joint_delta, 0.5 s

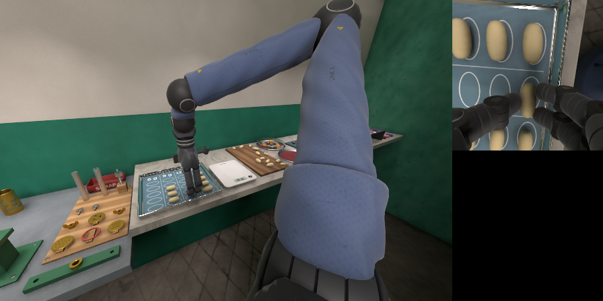R joints -5 134 14 135 -61 33 -1, 494 -417 44, -1 -1 -100, -88 47 0, 13, tips 0 -18 176, 15 17 178, -15 17 178. Torso joints 374. Base. Head -56 22. Camera 105 -82 407, 51 -77 -38, -83 -56 0

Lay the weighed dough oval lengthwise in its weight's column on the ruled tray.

R492491498506508484512487t500503499i500498499m500497499 B500500500
